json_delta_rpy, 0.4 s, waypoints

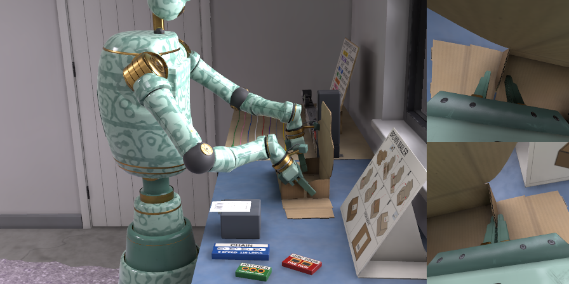R 556 -145 31, 67 6 -74, 8 -100 0, 2. L 538 86 36, 22 2 -97, 7 -100 0, 32. Base. Camera 482 -1861 702, -13 95 -28, 99 13 -4

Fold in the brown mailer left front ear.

{"right": {"position": {"x": -0.6, "y": -0.5, "z": -1.6}, "rotation": {"roll": -0.1, "pitch": -0.5, "yaw": 0.1}, "grip": 0.00}, "left": {"position": {"x": -18.3, "y": 0.2, "z": 53.6}, "rotation": {"roll": 0.4, "pitch": -0.2, "yaw": -0.2}}, "base": {"forward": -0.2, "left": 0.1, "turn_left": 0.0}}
